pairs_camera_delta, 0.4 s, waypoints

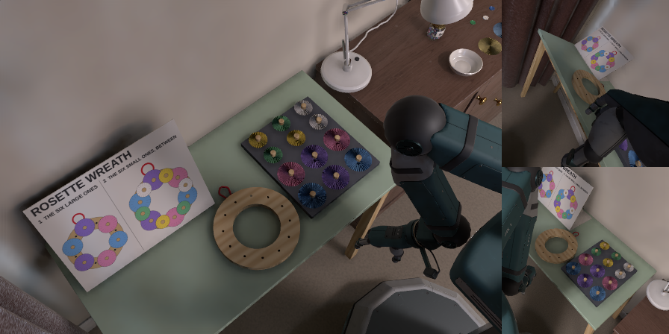R 315 214 1264, 0 50 87, -93 -31 18, 56, tips 15 -2 124, 15 95 125, 6 43 74. Base. Camera 2132, -1 -49 -87

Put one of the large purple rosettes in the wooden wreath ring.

position x=-14 y=-35 z=+20 rotation rx=-3.3 ry=+2.1 rz=+14.2 grip=-27 thumb thumb_x=+0 thumb_y=+17 thumb_z=+0 index index_x=+0 index_y=-17 index_z=+0 middle middle_x=+0 middle_y=-1 middle_z=+0 | base forward=+0 left=+0 turn_left=+0.0
